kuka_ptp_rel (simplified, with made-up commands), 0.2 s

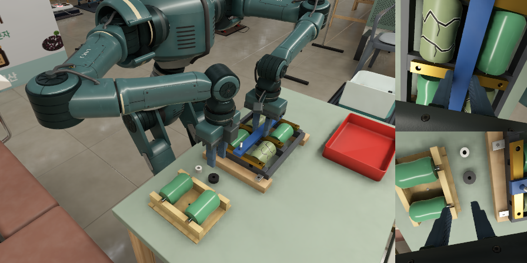R joints 88 60 -92 121 -93 88 -119, 385 -235 127, 0 -1 -100, -1 100 -1, 32. L joints 90 13 -103 102 -92 77 -1, 383 -9 78, 0 0 -100, -100 -1 0, 25. Torso joints 400. Base. Camera 672 -632 600, -52 59 -62, 75 66 -1

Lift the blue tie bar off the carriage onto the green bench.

R: PTP_REL {A1 0.02, A2 0.02, A3 0.00, A4 0.06, A5 0.00, A6 0.01, A7 0.04}
L: PTP_REL {A1 0.32, A2 0.23, A3 0.24, A4 0.39, A5 0.27, A6 0.25, A7 0.09}
L: GRIP(19.6)
